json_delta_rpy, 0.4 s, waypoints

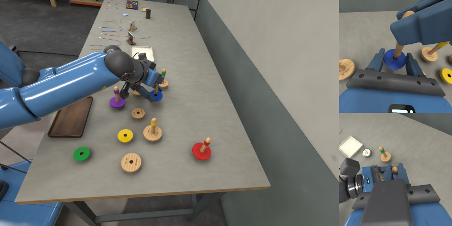R 667 341 154, 40 69 -61, 87 -50 1, 18. L 666 342 71, 83 -30 -47, -34 -94 0, 58. Camera 705 -186 558, 4 67 -74, 99 9 14

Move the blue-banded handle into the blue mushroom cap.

{"right": {"position": {"x": -0.4, "y": 1.0, "z": -5.4}, "grip": 0.00}, "left": {"position": {"x": 0.0, "y": 0.0, "z": 0.1}, "grip": 0.51}}
